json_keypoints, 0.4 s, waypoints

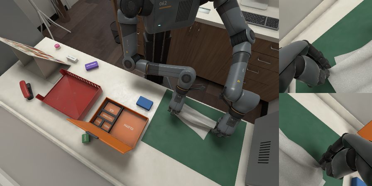R 534 -74 60, 1 1 -100, 76 -65 0, 0, tips 16 49 120, 24 54 125, 6 56 125, -13 48 121. L 684 94 59, 1 -1 -100, -75 66 -1, 0, tips 17 -47 120, 25 -58 125, 6 -55 124, -13 -50 121. Base. Camera 747 -298 800, -45 5 -89, 22 97 -5
{"right": {"points": [533.3, -76.1, 179.9, 526.8, -67.9, 59.9, 542.1, -80.8, 59.9], "thumb": [16.3, 48.6, 119.8], "index": [24.1, 54.5, 124.9], "middle": [5.6, 56.3, 125.0], "ring": [-12.7, 48.5, 121.2]}, "left": {"points": [682.8, 95.0, 178.9, 676.4, 100.4, 58.8, 691.4, 87.2, 59.0], "thumb": [16.5, -47.2, 119.7], "index": [24.5, -58.5, 125.2], "middle": [5.6, -55.1, 124.1], "ring": [-12.9, -50.5, 121.1]}, "base": [0.0, 0.0, 0.000]}

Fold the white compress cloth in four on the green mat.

{"right": {"points": [529.2, -74.3, 212.6, 527.9, -70.5, 92.2, 543.2, -83.4, 93.3], "thumb": [21.4, 71.7, 106.3], "index": [22.1, 32.8, 114.3], "middle": [5.6, 44.1, 118.8], "ring": [-12.8, 48.5, 121.1]}, "left": {"points": [679.4, 99.4, 211.2, 678.1, 100.4, 90.8, 693.1, 87.2, 92.2], "thumb": [21.5, -71.2, 105.7], "index": [22.5, -34.5, 114.2], "middle": [5.6, -45.5, 119.7], "ring": [-12.9, -50.1, 121.1]}, "base": [-0.1, 0.0, 0.000]}
